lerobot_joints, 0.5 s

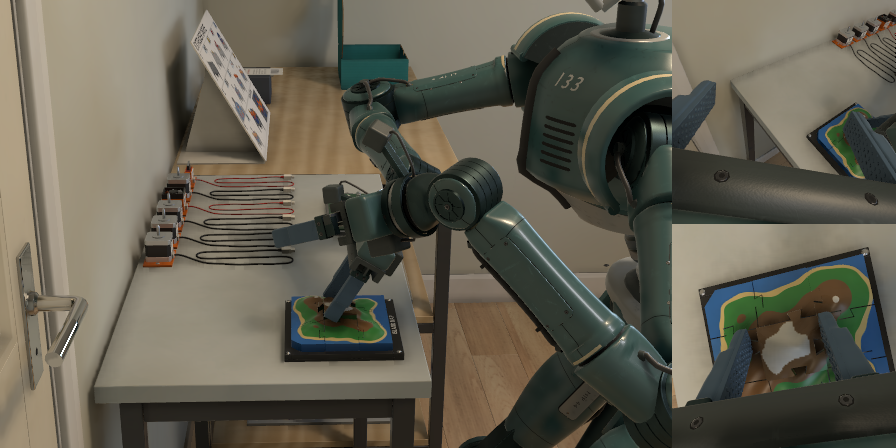R joints 76 13 -96 112 -137 93 101, 421 20 50, 52 0 -85, -1 -100 -1, 57. L joints 9 50 13 132 -102 65 -13, 448 237 246, 70 -60 -40, -68 -73 -10, 110. Torso joints 351. Base. Camera 481 1353 673, -4 -93 -35, -100 5 0
{"right_j1.pos": 76.3, "right_j2.pos": 12.6, "right_j3.pos": -96.1, "right_j4.pos": 111.8, "right_j5.pos": -136.7, "right_j6.pos": 92.5, "right_j7.pos": 101.2, "right_grip.pos": 52, "left_j1.pos": 8.7, "left_j2.pos": 50.2, "left_j3.pos": 12.8, "left_j4.pos": 131.9, "left_j5.pos": -102.1, "left_j6.pos": 64.8, "left_j7.pos": -12.6, "left_grip.pos": 100, "t1.pos": 350.5, "forward.pos": 0.0, "left.pos": 0.0, "turn_left.pos": 0.0}

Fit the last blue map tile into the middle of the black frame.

{"right_j1.pos": 76.1, "right_j2.pos": 12.6, "right_j3.pos": -96.5, "right_j4.pos": 111.7, "right_j5.pos": -137.2, "right_j6.pos": 92.0, "right_j7.pos": 100.9, "right_grip.pos": 66, "left_j1.pos": 8.7, "left_j2.pos": 50.2, "left_j3.pos": 12.8, "left_j4.pos": 131.8, "left_j5.pos": -102.1, "left_j6.pos": 64.8, "left_j7.pos": -12.7, "left_grip.pos": 100, "t1.pos": 350.5, "forward.pos": 0.0, "left.pos": -0.1, "turn_left.pos": 0.0}
